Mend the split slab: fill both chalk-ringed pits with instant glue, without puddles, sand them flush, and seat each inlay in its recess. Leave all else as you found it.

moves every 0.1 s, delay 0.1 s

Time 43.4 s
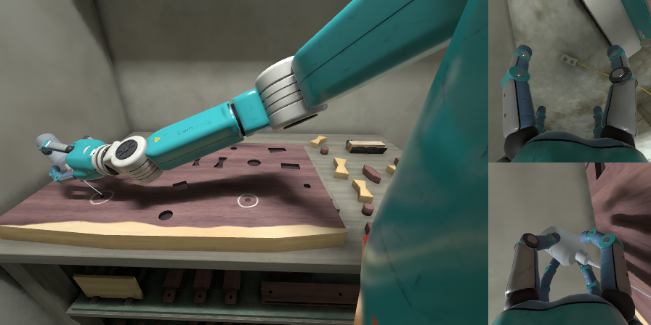C530 R401552344405514528482549415037t500472623i529500623m500523623r470500622e519516332 L448665149500600501561500579126t500573623i573500623m500427623r427500623e451541127 E448530

hold
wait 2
Rt500508497i488501496m499490496r511501496
Rt500509497i487501496m499489496r512501496
Ri487501496m499489496r512501496
Ri487501496m499489496r512501497
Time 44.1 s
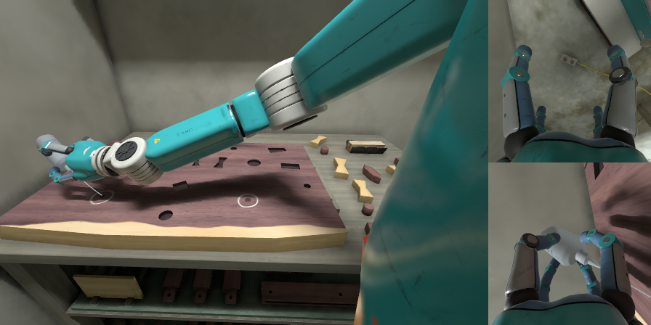C530 R401552344405514528482549415037t500473623i529500623m500523623r471500622e519516332 L448665149500600501561500579126t500573623i573500623m500427623r427500623e451542127 E448530

Ri488501496m499489496r512501496
Ri488501496m499489496r512501496
Ri487501496m499489496r512501496
Ri487501496m499489496r512501496
hold
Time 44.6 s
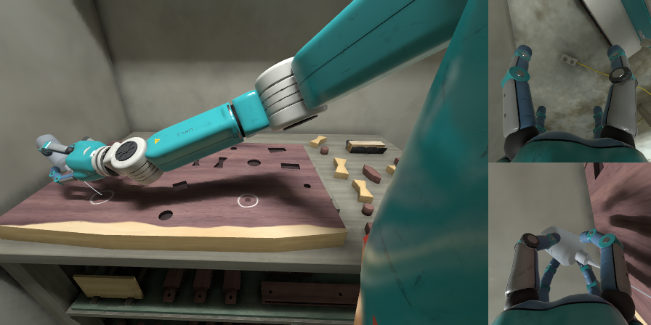C530 R401552344405514528482549415037t500473623i529500623m500523623r471500622e519516332 L448665149500600501561500579126t500573623i573500623m500427623r427500623e451541127 E448530

hold
R500498500t500508497i489501496m499491496r511501496
R500497500t500507497i490501496m499492497r510501497
Rt500507498i490501497m499493498r509501498
R501497499t500506498i491501498m499493498r508501498
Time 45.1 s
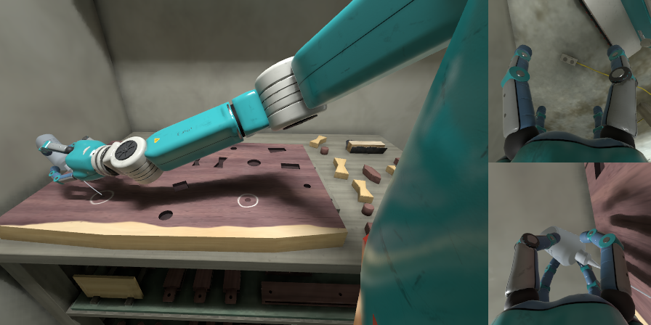C530 R401552344405514528482549415037t500472623i529500623m500523623r471500622e519516332 L448665149500600501561500579126t500573623i573500623m500427623r427500623e451541127 E448530

R501497499i492501498m499493498r508501498
R501495501i492501497m499493497r508501497
R504489505498501501500i492501497m499493497r508501497
R508484510495502501500i492501497m499494497r508501497e508488512
R512487515490505501500t500505498i492501498m499494498r508501498e510489513
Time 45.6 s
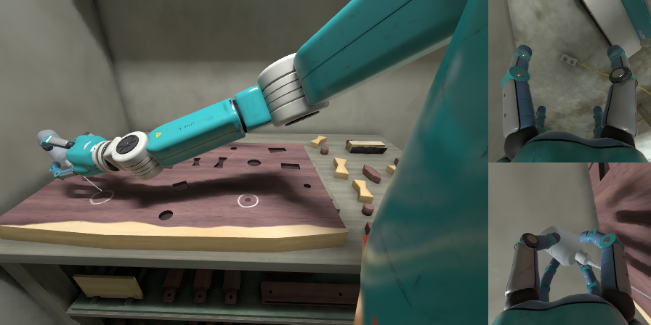C530 R402549345405514529481547414037t500472623i529500623m500523623r471500622e520515334 L448665149500600501561500579126t500573623i573500623m500427623r427500623e451542127 E448530

R514493518486508502500e511495509
R516498519484509502500
R517498522483509502500
R519499523484509503500
R519499522484509503500
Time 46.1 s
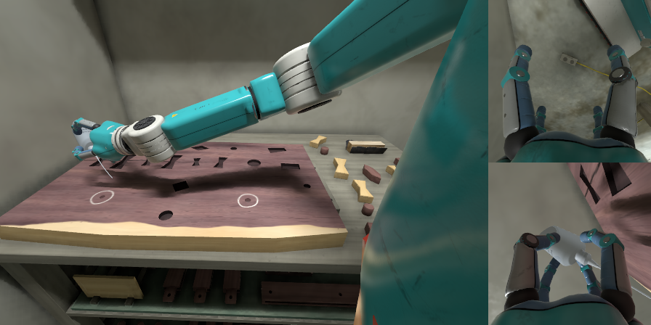C530 R410546356410521538466521408037t500472623i529500623m500523623r471500622e526511339 L448665149500600501561500579126t500573623i573500623m500427623r427500623e451542127 E448530

R519500521484509503500
R518499520484509504500
R519499520484510504500
R520499520485510504500
R520500519485510505500
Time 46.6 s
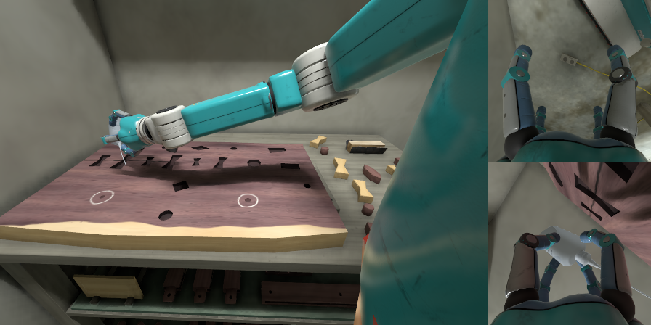C530 R421547368416528546450490414037t500472623i529500623m500523623r471500622e535511342 L448665149500600501561500579126t500573623i573500623m500427623r427500623e451542127 E448530

R519499519485511505500
R519499518486511505500
R520499518486511506500e513497503
R521500517486511506500e513497504
R521499517486511505500e514498503
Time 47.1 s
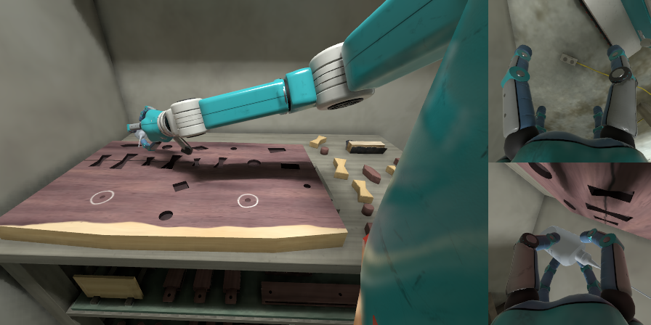C530 R432548379423533554436462433037t500472623i529500623m500523623r471500622e542511343 L448665149500600501561500579126t500573623i573500623m500427623r427500623e451542127 E448530

R520499516486511506500i493501498m499494498r507501498
R521498516486511507500
R521499515487511507500
R521499515487512506500
R521500515487512506500
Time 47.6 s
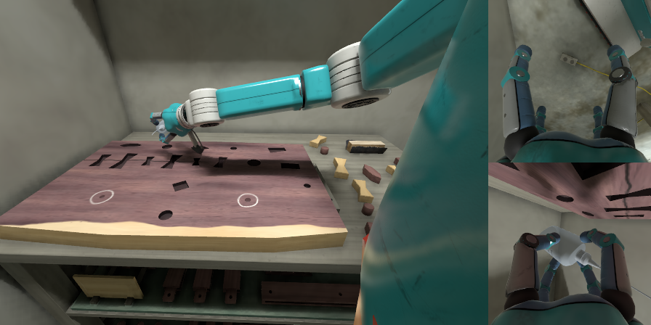C530 R443548388431540560431440460037t500472623i530500623m500523623r471500622e550511344 L448665148500600501561500579126t500573623i573500623m500427623r427500623e451541126 E448530

R522499515488512507500
R522499514488512508500
R522499513488512508500
R522500513488512507500
R522499513489513508500
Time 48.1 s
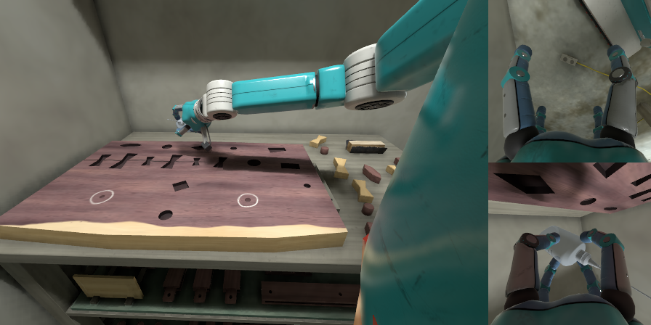C530 R456549396439546564435425492037t500472623i530500623m500523623r471500622e557511343 L448665149500600501561500579126t500573623i573500623m500427623r427500623e451541126 E448530

R523499512489513508500
R523500511489513508500
R523499511489513508500e511498499
R522499511489513508500
R523499511490513508500
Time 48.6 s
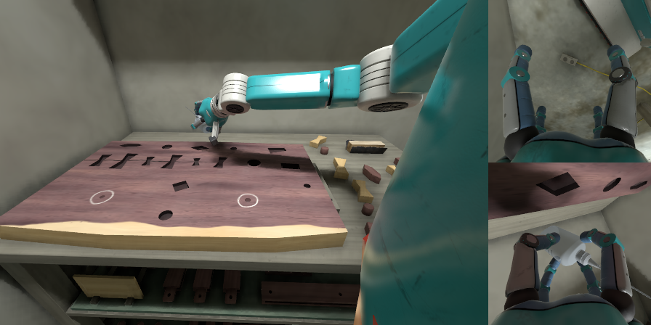C530 R468549403448552568449417525037t500472623i529500623m500523623r471500622e563512342 L448665149500600501561500579126t500573623i573500623m500427623r427500623e451542127 E448530

R524500510490514508500
R524499510490514509500
R523499509491514509500
R524500509491514509500
R524500508491514509500
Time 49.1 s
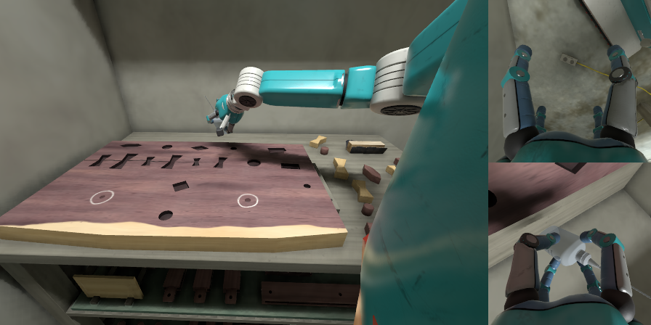C530 R481550408457557570473418551037t500472623i529500623m500523623r471500622e569513340 L448665149500600501561500579126t500573623i573500623m500427623r427500623e451542127 E448530

R524499508492514508500
R524499508492514508500
R524499508492514509500
R525499507492515509500e511499497
R525499507492515509500e511499497
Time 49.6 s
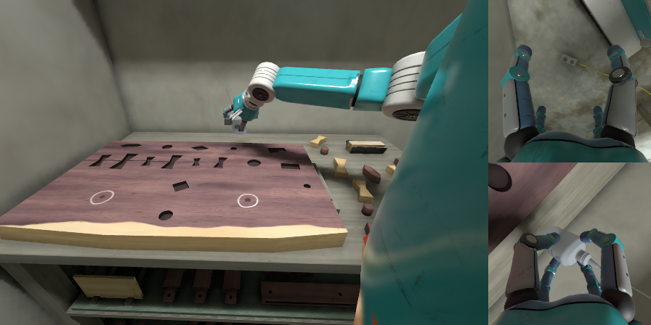C530 R495551413466563570503426567037t500472623i529500623m500523623r471500622e575514338 L448665149500600501561500579126t500573623i573500623m500427623r427500623e451542127 E448530

R525499507492514509500e509502495
R526500506493515509500e509503494
R525500505494515509500e508503494
R524501505493515509500
R522503504493515509500
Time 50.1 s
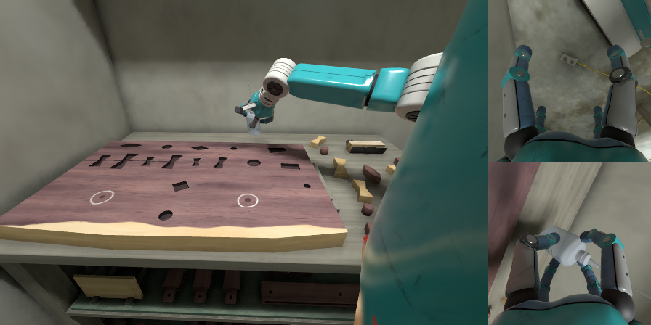C530 R509551416474567569534440572037t500472623i529500623m500523623r471500622e580515335 L448665149500600501561500579126t500573623i573500623m500427623r427500623e451542127 E448530

R519508503495513507500
R515513503496509505500
R510519502498505503500
R506521502
R503517500500500500500
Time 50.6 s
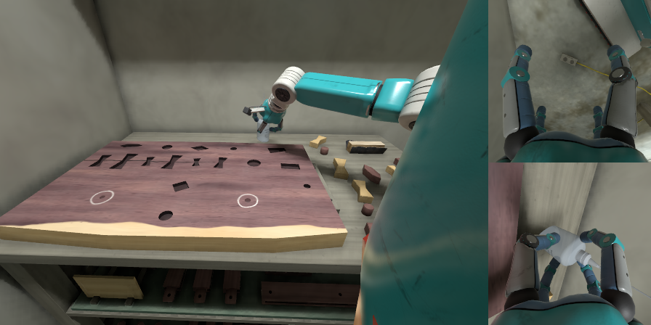C530 R517559418479571568553450569037t500472623i529500623m500523623r471500622e581519332 L448665149500600501561500579126t500573623i573500623m500427623r427500623e451542127 E448530

R501510500
R500507500
R500505499
R500502499
hold
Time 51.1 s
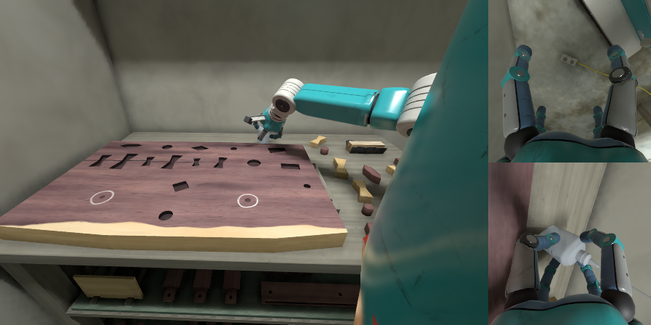C530 R518565418479571568553450569037t500472623i530500623m500523623r471500622e580521330 L448665149500600501561500579126t500573623i573500623m500427623r427500623e451542127 E448530

hold
R500500500t500503499i496501499m500497499r504500499
R500501500t500499500i499500500m500499500r501500500
R500500500t500498500i502500500m500501500r498500500
Rt500497500i503500500m500503500r497500500
R500499500t500496500i504500500m500504500r496500500
R500498500t500492500i508500500m500513500r492500500
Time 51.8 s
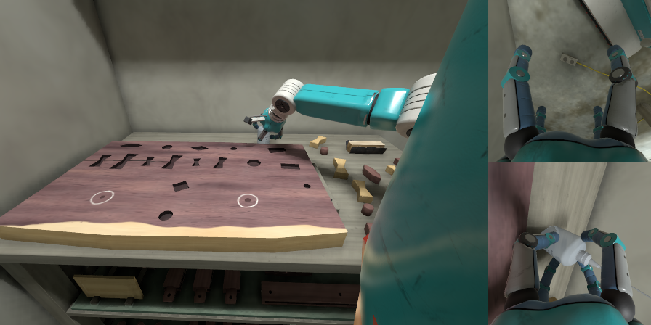C530 R518565418479571568553450569041t500470623i532500623m500525623r469500622e580521330 L448665149500600501561500579126t500573623i573500623m500427623r427500623e451542127 E448530

R500497500t500491500i508500500m500515500r491500500
R500496499m500512500r494500500
R501494497t500496500
R502492494r499500501
R504487488r499500501
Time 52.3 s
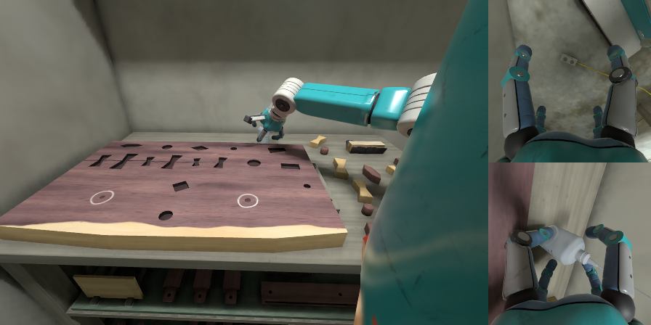C530 R518564418479571568553450569065t500460623i540500623m500539623r460500622e580521330 L448665149500600501561500579126t500573623i573500623m500427623r427500623e451542127 E448530

R506482484
R506478481
R507478481500499500500e520490496
R510486487499495498500
R515494496499491496500
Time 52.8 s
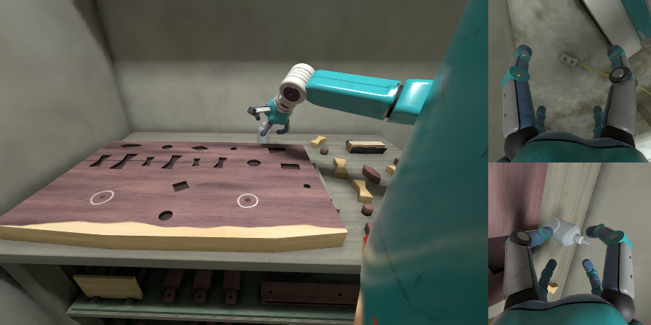C530 R521555409479571568552450569067t500460623i540500623m500540623r459500623e589518328 L448665149500600501561500579126t500573623i573500623m500427623r427500623e451542127 E448530

R519497500498488494500
R522497501498485492500
R525496501498484492500
R528497500498484492500
R528497500498484492500
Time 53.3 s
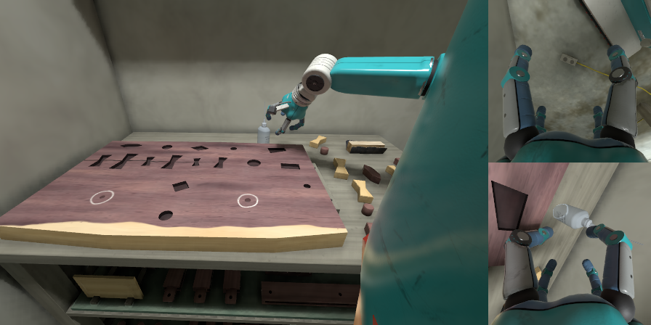C530 R531552408472575560528447580067t500460623i540500623m500540623r459500623e600506328 L448665149500600501561500579126t500573623i573500623m500427623r427500623e451542127 E448530

R526496500497484491500
R525496501497484491500
R526496501498484492500
R526496500498484492500
R525496500498484492500
